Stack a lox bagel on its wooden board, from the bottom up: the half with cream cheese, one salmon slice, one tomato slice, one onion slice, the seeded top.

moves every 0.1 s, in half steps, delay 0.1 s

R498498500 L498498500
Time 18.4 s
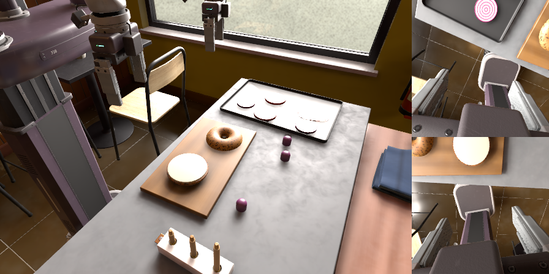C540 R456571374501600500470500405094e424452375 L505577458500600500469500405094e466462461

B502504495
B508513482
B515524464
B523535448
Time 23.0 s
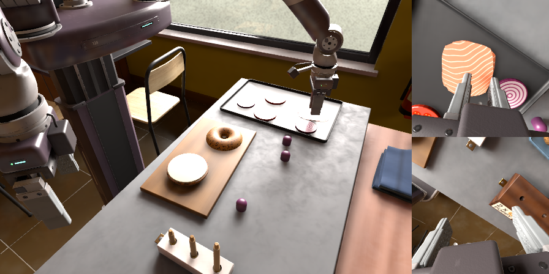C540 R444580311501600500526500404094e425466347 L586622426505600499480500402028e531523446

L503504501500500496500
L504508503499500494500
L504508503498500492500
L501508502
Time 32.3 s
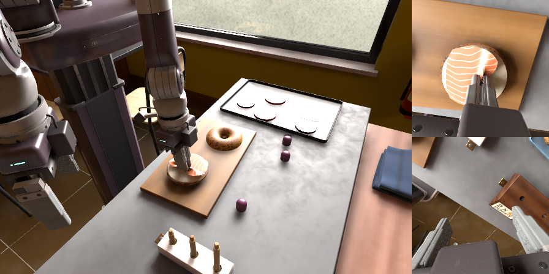C540 R444580311501600500526500404094e425466347 L483620363509600495448500415003e471503401

hold
hold
hold
L502498504
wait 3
L499498503500502500540
L499498503500502500540
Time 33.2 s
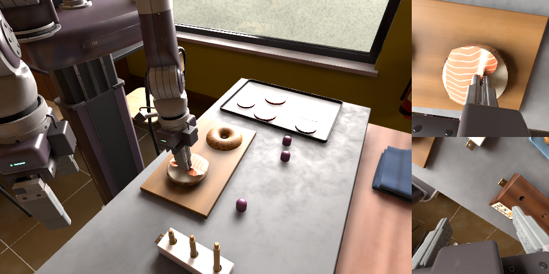C540 R444580311501600500526500404094e425466347 L483620363509600495448500415003e471503401

L500498504499500498540
L500498504499500498513
L499498503
hold
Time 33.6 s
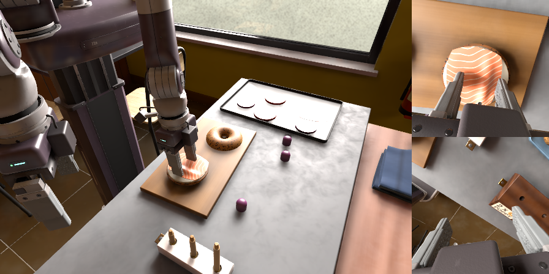C540 R444580311501600500526500404094e425466347 L483619363509599495448500415049e471503401

L504492507500500500503
L513478516
L529472532500504500505
L547478552501514502500
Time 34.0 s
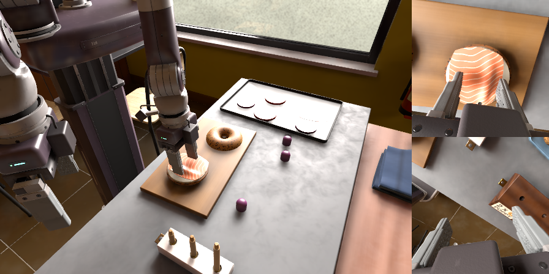C540 R444580311501600500526500404094e425466347 L485617365509599495447500415058e473499403

L561488569503524501504
L568496575503532501500
L569502576503538501505
L569502576503540501500
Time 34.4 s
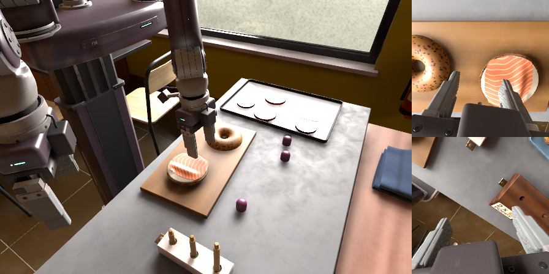C540 R444580311501600500526500404094e425466347 L497615379507600494432501426067e485494409

L569502576504540500504
L569502576504538500500
L570502578504538500504
L572502577504540500500
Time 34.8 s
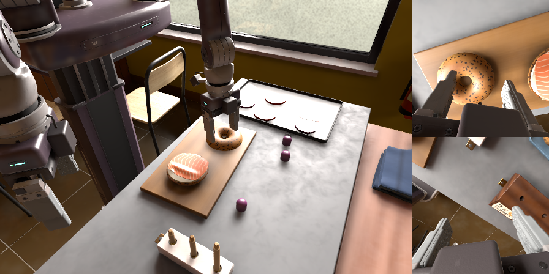C540 R444580311501600500526500404094e425466347 L512616394505600495414501448075e499493416

L572502577503540501505
L572502577503538501500
L572502577504538500504
L570504578504540500500
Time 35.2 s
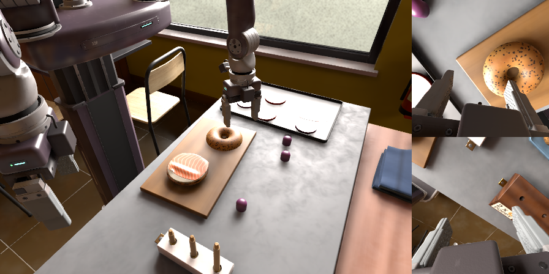C540 R444580311501600500526500404094e425466347 L527617410502600496403501475084e511493428

L570504578504540500505
L569506576503540501500
L561514569503540501500
L548526556504538500500
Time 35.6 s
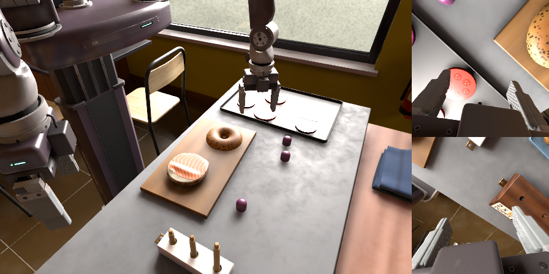C540 R444580311501600500526500404094e425466347 L541618425500600497400500503088e521496440

L534534538504536498500
L518532520504530498500
L507524508502520499503
hold
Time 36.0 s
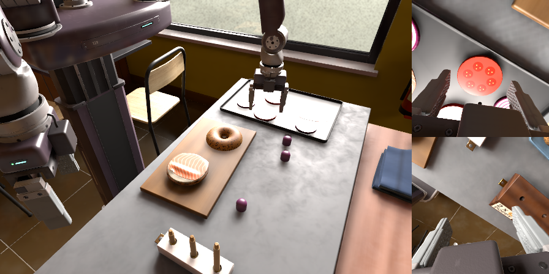C540 R444580311501600500526500404094e425466347 L547624432500600499403500525088e524502443

hold
hold
hold
hold
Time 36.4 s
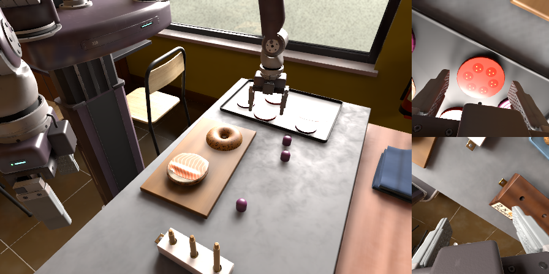C540 R444580311501600500526500404094e425466347 L547625432500600500404500529091e525503443

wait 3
L498498501
hold
hold
L498502501
L499504503
L499508503
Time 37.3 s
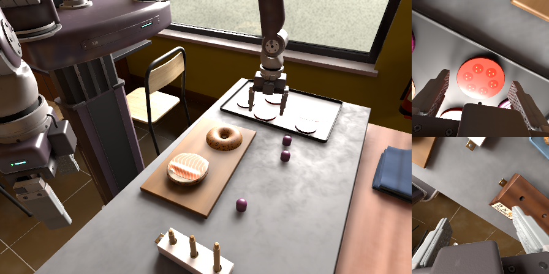C540 R444580311501600500526500404094e425466347 L547626432500600500404500529091e525504443

L501510502
L499510503
L499510503
L498510501
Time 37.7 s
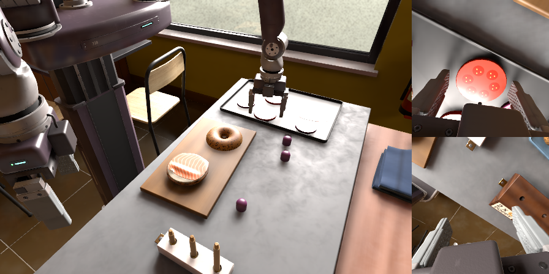C540 R444580311501600500526500404094e425466347 L548628432500600500404500529091e525506443

L498510501
L498498501
hold
hold
